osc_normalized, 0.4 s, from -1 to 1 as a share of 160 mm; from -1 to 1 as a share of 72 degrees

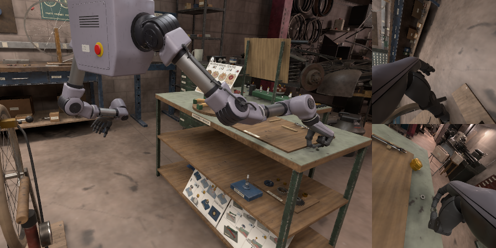R 515 -675 826, 1 -2 -100, 66 -75 2, 2, tips 15 34 108, 22 57 110, 5 45 63, -12 42 56, -28 39 51. L 188 446 668, -52 1 -85, -22 -97 12, 96, tips 15 12 123, 26 -105 124, 5 -106 125, -16 -106 122, -40 -102 103. Base. Camera -548 -803 1232, 74 58 -33, 63 -77 4

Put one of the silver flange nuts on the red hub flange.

[0.001, -0.004, 0.469, 0.000, 0.000, 0.000, 1.00, 0.000, 0.000, 0.000, 0.000, 0.000, 0.000, 0.000, 0.000, 0.000, 0.000, 0.000, 0.000, 0.000, 0.000, 0.000, 0.000, 0.000, 0.000, 0.000, 0.000, 0.000, -1.00, 0.000, 0.000, 0.000, 0.000, 0.000, 0.000, 0.000, 0.000, 0.000, 0.000, 0.000, 0.000, 0.000, 0.000, 0.000, 0.000, 0.000, 0.000]
